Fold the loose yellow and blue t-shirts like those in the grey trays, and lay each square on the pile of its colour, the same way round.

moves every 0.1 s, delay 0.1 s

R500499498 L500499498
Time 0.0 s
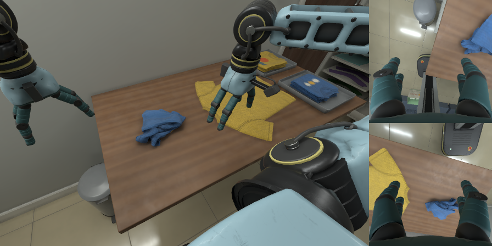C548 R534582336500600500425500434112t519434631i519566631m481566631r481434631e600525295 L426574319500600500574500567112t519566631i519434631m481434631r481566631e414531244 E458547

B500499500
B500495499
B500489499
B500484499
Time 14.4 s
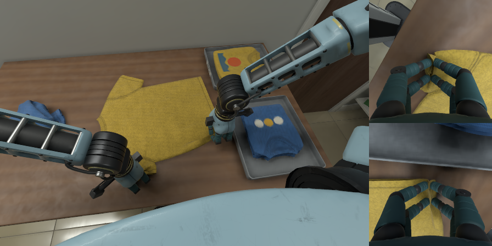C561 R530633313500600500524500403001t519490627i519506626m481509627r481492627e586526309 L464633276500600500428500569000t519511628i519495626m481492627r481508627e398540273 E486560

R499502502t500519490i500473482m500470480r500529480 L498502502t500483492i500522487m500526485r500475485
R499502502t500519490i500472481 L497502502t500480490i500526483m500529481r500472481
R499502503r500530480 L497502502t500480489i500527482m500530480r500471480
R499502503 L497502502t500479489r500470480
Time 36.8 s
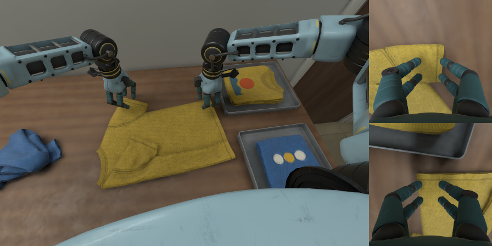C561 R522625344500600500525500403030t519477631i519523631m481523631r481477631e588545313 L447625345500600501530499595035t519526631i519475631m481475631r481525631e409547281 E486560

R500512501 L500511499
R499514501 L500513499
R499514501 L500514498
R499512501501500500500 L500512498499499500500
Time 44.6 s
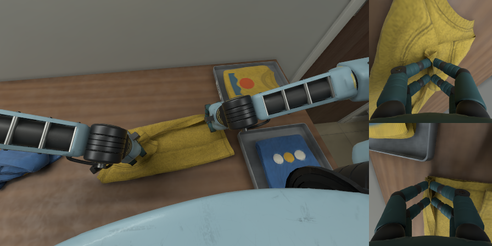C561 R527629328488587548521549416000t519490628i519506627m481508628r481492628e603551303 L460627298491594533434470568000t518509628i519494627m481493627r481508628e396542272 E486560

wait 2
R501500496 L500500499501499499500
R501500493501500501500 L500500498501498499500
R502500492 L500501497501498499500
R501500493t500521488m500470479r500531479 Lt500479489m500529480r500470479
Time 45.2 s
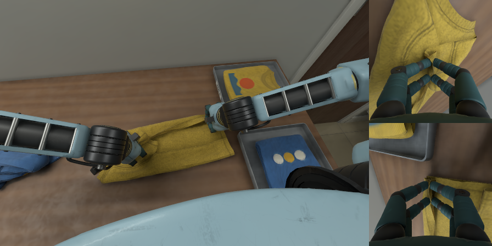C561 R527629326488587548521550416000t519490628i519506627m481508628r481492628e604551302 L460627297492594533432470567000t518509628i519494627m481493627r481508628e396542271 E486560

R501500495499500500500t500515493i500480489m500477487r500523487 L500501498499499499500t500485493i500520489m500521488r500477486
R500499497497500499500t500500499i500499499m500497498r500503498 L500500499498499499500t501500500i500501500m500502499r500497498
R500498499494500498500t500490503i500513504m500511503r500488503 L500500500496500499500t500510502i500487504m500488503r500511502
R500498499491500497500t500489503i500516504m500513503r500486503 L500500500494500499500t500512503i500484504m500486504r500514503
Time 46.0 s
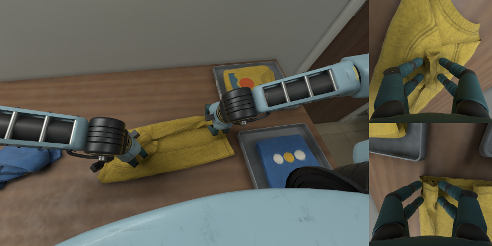C561 R528629325492594533523534409033t519475632i519524631m481524631r481476631e603549303 L460628297495597523431480569032t518525631i519476631m481476632r481524631e395542270 E486560

R498499498484500496500t500494500i500506500m500506500r500494500 L499501500489500497500t500508500i500492500m500492500r500508500
R498501499483500496500i500504500r500496500 L500502500489500497500t500505500i500495500m500495500r500505500
R498502499482500496500 L500502500489500497500t500505500i500495500m500495500r500505500
R498503500483500496500e484497511 L500502500489500497500
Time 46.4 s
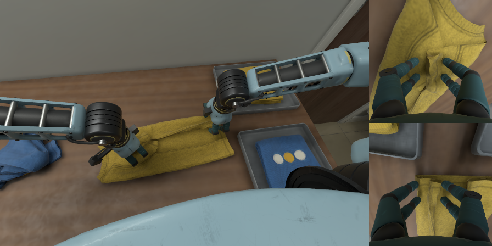C561 R527629324497599513524514404045t519469631i519530631m481530631r481470631e599547306 L460628297498600509430492571047t518532631i519469631m481469631r481531631e395543270 E486560

R498503499488500497500 L500502500492500498500e502501502
R498504499 L500502499
L500502499i500499500m500499500r500501500
hold
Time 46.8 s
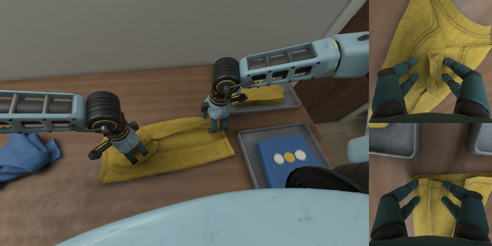C561 R527630324500600500525500403046t519469631i519531631m481531631r481469631e596547308 L460629297500600500430500572051t518534631i519467631m481467631r481533631e395543270 E486560

L500500499
hold
hold
R500498499 L500499499499500499500
R500495499 L501499498498500498500
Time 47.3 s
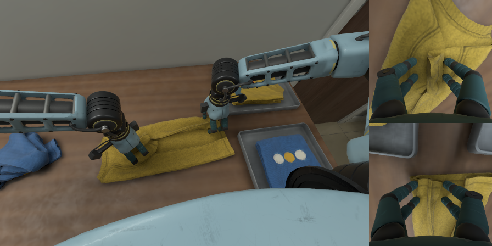C561 R527630324500600500525500403046t519469631i519531631m481531631r481469631e596547308 L460629297500600500430500572051t518534631i519466631m481466631r481534631e395543270 E486560

R500491499 L502498497496500496500
R500488498 L504498496495501495500
R500486497 L505498494493500494500
R501485496500502500500 L506499493493500493500t500499500i500502500m500502500r500498500
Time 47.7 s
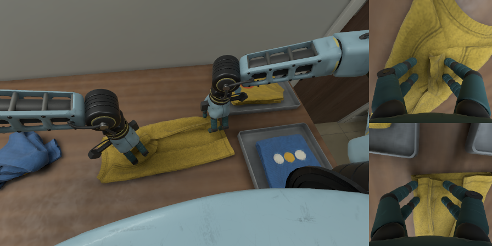C561 R527627323500600500525500403046t519469631i519531631m481531631r481469631e597545307 L461628296505600496431506572051t518534631i519466631m481466631r481534631e394544269 E486560

R501485496500506500500 L506499492495500495500t500495499i500508499m500508499r500492499
R501486495500511500500 L507499492t500490498i500515497m500515497r500485497
R502487494500514499500 L509499491t500483496i500525493m500525493r500475493
R502488493500515499500 L510500490t500484496i500522493m500522493r500478493
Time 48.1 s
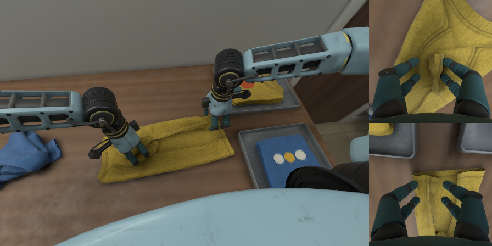C561 R527622322500600500516500401046t519469631i519531631m481531631r481469631e598544306 L463628294510599490431514571035t518527630i519476630m481476630r481524630e394545269 E486560

R503488491500515500500 L511500488t500490498i500512497m500512497r500488497
R503488489500516500500 L511500488t500510503i500485505m500485505r500515505
R504488488500516500500 L512500487i500481506m500481506
R504489487500515500500 L512500486t500510503i500484505m500484505r500515505
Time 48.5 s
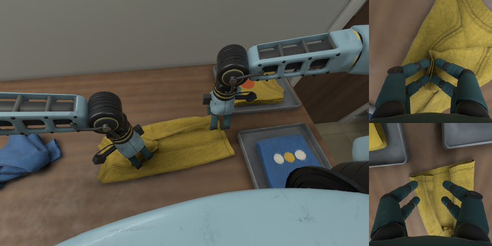C561 R528618319500600500498500400046t519469631i519531631m481531631r481469631e601543304 L467628290510599490431514571020t518521630i519484628m481484629r481516628e396545271 E486560

R504491487500514500500 L511500486m500493501
R504492487500513500500e505495496 L511500487i500498500m500498500r500502500e507497505
R503494489500511500500 L509500489t500499500
R503496491500508500500 L507500492
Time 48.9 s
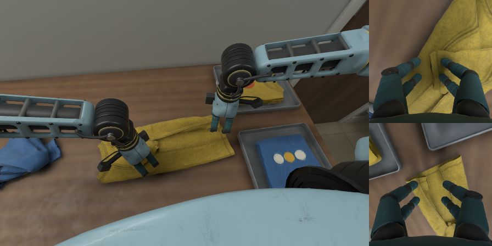C561 R529615315500600501481500402046t519469631i519531631m481531631r481469631e603542302 L471629286510599490431514571037t518527631i519474631m481474631r481526631e398545273 E486560

hold
L502500497
R500499498
hold
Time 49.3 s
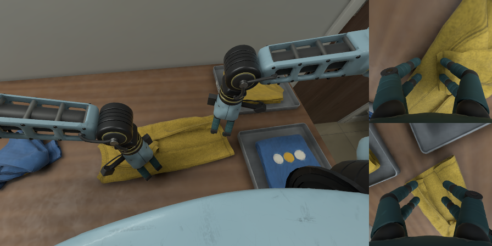C561 R530615314500600500476500403046t519469631i519531631m481531631r481469631e603542302 L473629284510599490431514571036t518526631i519474631m481474631r481526631e398545274 E486560

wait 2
R499500499500501500500 L500496500501501501500
R499500499500502500500t500501500 L500493501502503501500t500501500r500501500
R500499499500503499500 L501487503503505502500
R500499499500504499500i500498500m500498500r500502500 L501484504504506503500i500499500m500499500
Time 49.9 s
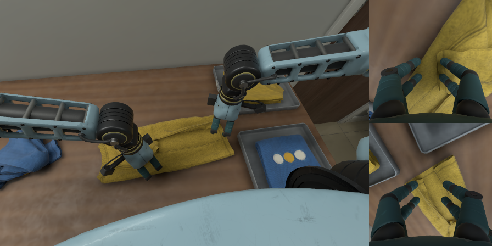C561 R530615314500600500474500403046t519469631i519531631m481531631r481469631e603542302 L473628285509599491433513573036t518526631i519474631m481474631r481527631e399544274 E486560

R500499499500505500500i500499500m500499500r500501500 L501480506505508504500t500501500r500501500
R499499499500506500500 L501479507506510505500t500501500i500498500m500498500r500501500
R499499499500506500500 L501480510505512505500t500501500
R499499499500506500500 L500484512504514504500
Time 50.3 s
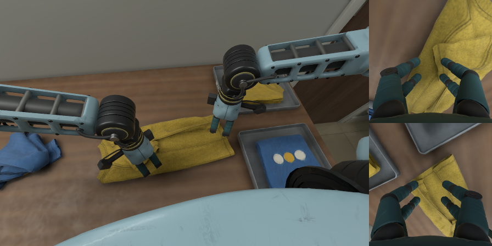C561 R530615314501600500468500405045t519469631i519530631m481530631r481470631e603542302 L473621287503600496440505580039t518528631i519473631m481473631r481527631e401539275 E486560

R499500500500507500500 L499488516503516501500
R498500500500507500500 L498491518501518500500t500501500r500501500
R497500501500506500500 L497492520499518499500
R496499502500506500500 L496492522499519499500
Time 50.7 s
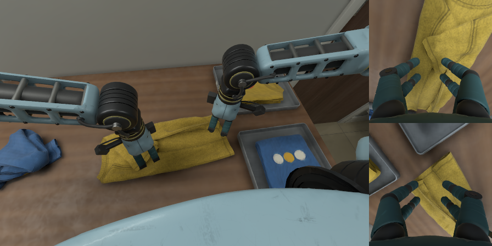C561 R530615314501600500461500408045t519469631i519530631m481530631r481470631e602542303 L473617293501600499457502590040t518528631i519472631m481472631r481528631e402538275 E486560

R495499504500506500500 L495493523499519498500
R495499504500506500500 L495494524499519498500i500499500m500499500r500501500
R494500505500506500500 L495495525499519498500
R494500505500506500500 L495495525499519499500
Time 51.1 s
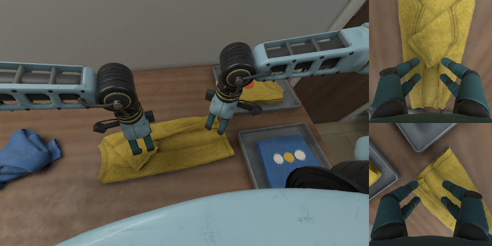C561 R528615315501600500454500411045t519469631i519530631m481530631r481470631e601542304 L471614302503600496478504598041t518529631i519472631m481472631r481529631e402539276 E486560

R493500506500506500500 L494495526499519499500
R493499506501506500500 L495496526499519499500t500501500i500499500m500499500r500501500
R492499507501506500500 L496497526499519498500
R492499507500506500500 L497497525499519498500
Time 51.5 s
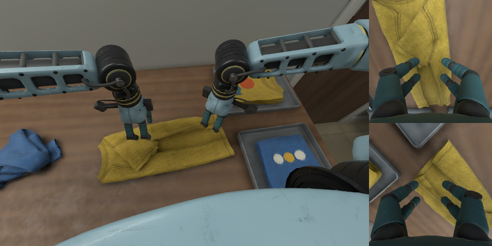C561 R526615318501600500448500415045t519469631i519530631m481530631r481470631e598542306 L470613311503600493501507600042t518529631i519471631m481471631r481529631e404540277 E486560

R491500506500506500500 L498497525499519499500
R491500506500506500500 L499498525499519499500
R491499505501506501500 L501499523500519499500
R491499505501506501500 L502499522500519498500
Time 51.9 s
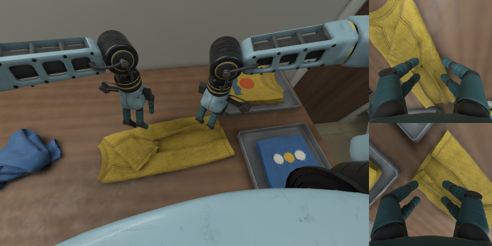C561 R523615320501600499442500419045t519469631i519530631m481530631r481470631e595541308 L469612320503599490524509597043t518529631i519471631m481471631r481529631e408542280 E486560

R490499504502507502500 L506500522501519498500
R488500504502508502500 L510501523501518497500
R486501504502508502500 L515502524502518497500
R484501503502508503500 L519502525502518497500
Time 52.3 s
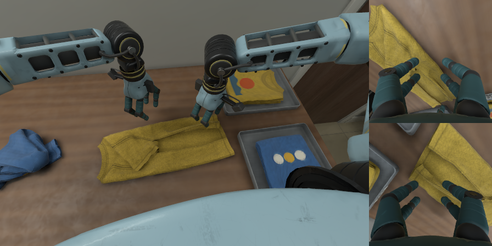C561 R519615322499600501435500424045t519469631i519530631m481530631r481470631e592541310 L472613328503599490546508589043t518529631i519471631m481471631r481530631e415544284 E486560

R482501502503508503500e486497507 L523504525503518497500
R481501501503508503500 L525504525503518497500
R481501501503507502500 L525504523503516497500
R483501500502506502500 L524504520502515497500
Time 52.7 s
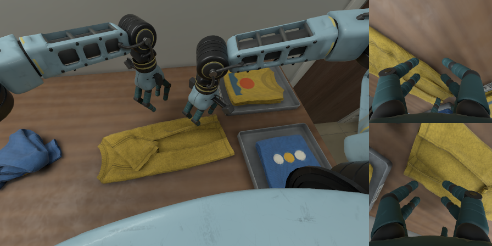C561 R513615324496600504428500431045t519470631i519530631m481530631r481470631e587541312 L479614337505599491564504577043t518529631i519471631m481471631r481530631e426547288 E486560

R485501500502505502500 L521504517502512498500
R487500500502505502500 L518504514502510498500
R490500500 L514503511502508499500
R492500500501503501500 L511502508501506499500
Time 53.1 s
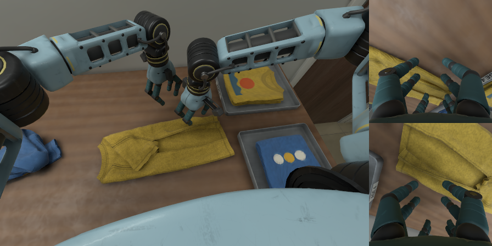C561 R508616324495600507424500435045t519470631i519530631m481530631r481470631e584541314 L487615344506599491575501566043t518529631i519471631m481471631r481530631e436550290 E486560

R495500499
L503500501
hold
hold
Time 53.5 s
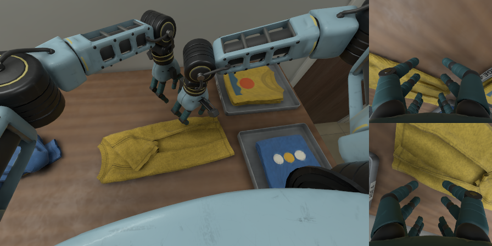C561 R506616324494600507422500437045t519470631i519530631m481530631r481470631e583541314 L489616346506599491578501563043t518529631i519471631m481471631r481530631e439551290 E486560

hold
hold
hold
L498499499
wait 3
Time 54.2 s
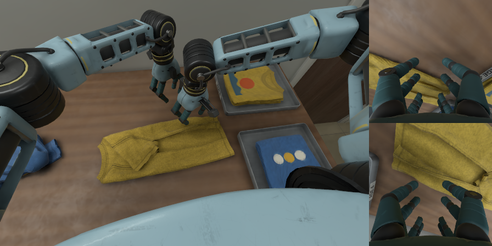C561 R506616324494600507422500437045t519470631i519530631m481530631r481470631e583541314 L489616346506599492577501563043t518529631i519471631m481471631r481530631e439551290 E486560

B500500499
B498503492
B494508477
B491514461
B488518448
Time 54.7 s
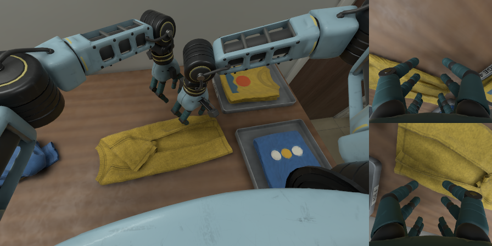C561 R506616324494600507422500437045t519470631i519530631m481530631r481470631e582541313 L489616345506599491577501563043t518529631i519471631m481471631r481530631e438551289 E486560

B486522438
B484524432
B484525430
B485523433
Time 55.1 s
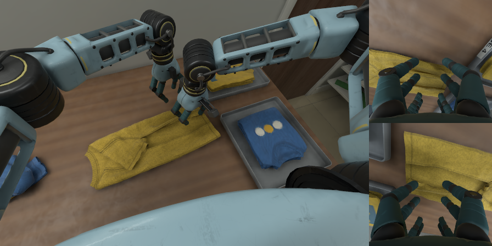C561 R506616324494600507422500437045t519470631i519530631m481530631r481470631e583541314 L489616346506599491577501563043t518529631i519471631m481471631r481530631e438551290 E486560

B486521440
B488517451
B492513464
B496507479
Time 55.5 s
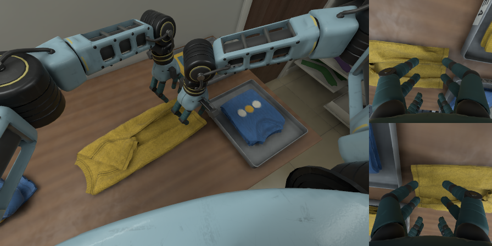C561 R506616325494600507422500437045t519470631i519530631m481530631r481470631e583541315 L489616346506599492577501563043t518529631i519471631m481471631r481530631e439551291 E486560

hold
hold
hold
hold
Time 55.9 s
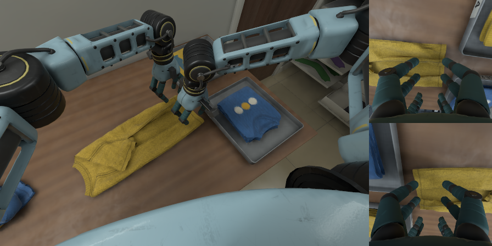C561 R506616324494600507422500437045t519470631i519530631m481530631r481470631e583541314 L489616346506599491577501563043t518529631i519471631m481471631r481530631e439551290 E486560

hold
hold
hold
hold
hold
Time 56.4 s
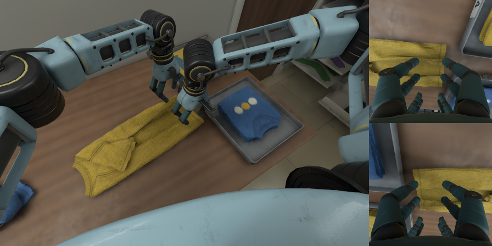C561 R506616324494600507422500437045t519470631i519530631m481530631r481470631e583541314 L489616346506599491577501563043t518529631i519471631m481471631r481530631e439551290 E486560

R501508500499500499500 L500508498501500501500
R502517501 L501517498502500501500
R503526503498500498500 L502526498503501502500
R504529503498500498500 L503529499504501502500
